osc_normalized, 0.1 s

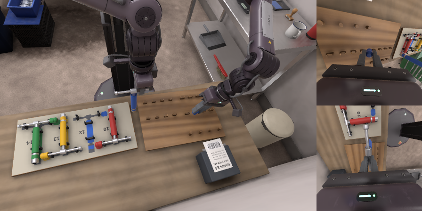R 427 25 1019, -1 1 -100, -100 0 1, 7. L 492 249 907, 0 -45 -89, 0 -89 45, 20. Base. Camera 754 -50 1522, -44 21 -87, 23 97 11

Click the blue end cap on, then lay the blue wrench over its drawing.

[0.000, 0.000, 0.000, 0.000, 0.000, 0.000, 1.00, -0.042, -0.081, 0.069, -0.181, 0.002, 0.000, 1.00, 0.000, 0.000, 0.000]
